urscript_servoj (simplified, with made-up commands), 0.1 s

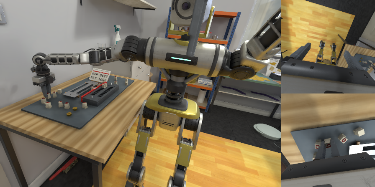R joints -49 58 62 65 -112 88 33, 109 -723 56, 0 -1 -100, -100 -9 0, 17. L joints 141 11 -121 63 141 -100 42, 458 83 464, 0 0 -100, 0 -100 0, 110. Torso joints 407. Base. Camera 698 18 491, -87 -24 -43, -31 95 9
right: servoj([-0.8584, 1.0044, 1.0902, 1.1321, -1.9586, 1.5422, 0.5760])
right: rq_move(215)
left: servoj([2.4681, 0.1946, -2.1070, 1.0972, 2.4686, -1.7537, 0.7393])
left: rq_move(0)
set_torso([0.407])
set_base([0.000, 0.000, 0.0000])

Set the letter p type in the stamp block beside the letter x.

right: servoj([-0.9351, 0.9872, 1.2254, 1.2122, -1.9496, 1.6370, 0.5477])
right: rq_move(224)
set_base([0.000, 0.000, -0.0001])
